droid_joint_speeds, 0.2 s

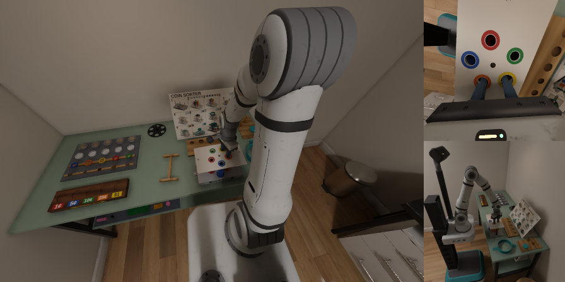R joints -2 13 137 0 30 70, 403 11 147, -1 0 -100, 93 38 -1, 34. Torso joints 522. Base. Camera -1 139 748, 63 -9 -77, -14 -99 0

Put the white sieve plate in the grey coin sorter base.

[0.00, 0.05, 0.01, 0.00, -0.06, 0.00, 0.75, 0.000, 0.000, 0.000, 0.00]
